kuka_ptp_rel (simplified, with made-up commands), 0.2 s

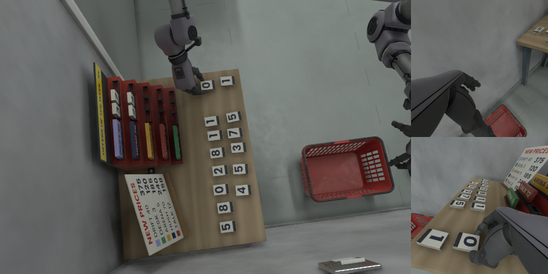R joints -55 46 115 71 -18 -10, 163 -338 14, -10 44 -89, 99 11 -5, 18, tips 16 22 125, 22 67 126, 5 44 74, -11 40 66, -27 38 59. L joints -12 -3 138 -2 -99 5, 334 257 186, -17 -8 -98, -98 -10 18, 96, tips 15 12 123, 26 -105 124, 5 -106 125, -16 -106 122, -40 -102 103. Torso joints 541. Base. Camera 590 -263 1101, -22 -3 -98, -13 99 0

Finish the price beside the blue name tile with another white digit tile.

R: PTP_REL {A1 -2.40, A2 2.81, A3 2.63, A4 -10.95, A5 1.11, A6 11.09}
R: GRIP(2.2)
R: SET_thumb({thumb_x 0.4, thumb_y 4.8, thumb_z -1.0})
R: SET_index({index_x -0.5, index_y -4.3, index_z -1.5})
R: SET_middle({middle_x 0.0, middle_y -0.3, middle_z -1.9})
R: SET_ring({ring_x 0.1, ring_y 0.1, ring_z -2.1})
R: SET_little({little_x 0.1, little_y 0.0, little_z -1.9})
